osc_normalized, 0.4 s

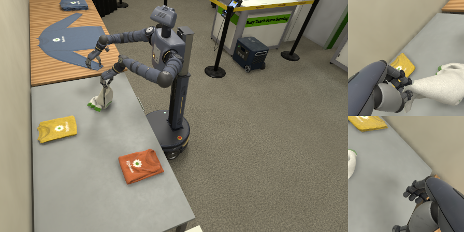R 564 -195 968, 0 0 -100, 98 20 0, 59, tips 15 10 125, 21 84 126, 4 84 125, -13 85 121, -27 87 109. L 539 183 1051, 9 -1 -100, -97 23 -9, 0, tips 17 -47 121, 26 -57 125, 4 -56 125, -12 -51 122, -28 -52 109. Base. Camera 718 1495 2026, -34 -63 -69, -91 40 8

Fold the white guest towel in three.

[0.000, 0.000, 0.000, 0.000, 0.000, 0.000, -0.25, 0.000, 0.000, 0.000, 0.000, 0.000, 0.000, 0.000, 0.000, 0.000, 0.000, 0.000, 0.000, 0.000, 0.000, 0.000, -0.001, 0.002, 0.003, 0.000, 0.000, 0.000, 1.00, 0.000, 0.000, 0.000, 0.000, 0.000, 0.000, 0.000, 0.000, 0.000, 0.000, 0.000, 0.000, 0.000, 0.000, 0.000, 0.000, 0.000, 0.000]
